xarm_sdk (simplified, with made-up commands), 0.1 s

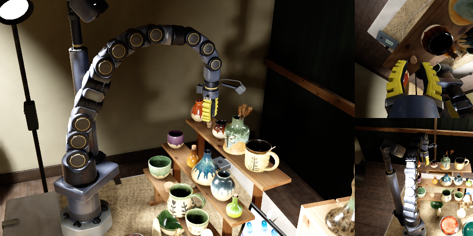R 292 308 335, 0 -1 -100, 0 -100 1, 29. Camera 703 -702 864, -42 79 -45, 89 47 0
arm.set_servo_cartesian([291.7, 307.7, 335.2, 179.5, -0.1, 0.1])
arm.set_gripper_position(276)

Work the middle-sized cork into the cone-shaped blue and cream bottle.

arm.set_servo_cartesian([291.7, 307.7, 321.2, 179.6, 0.0, 0.0])
arm.set_gripper_position(259)
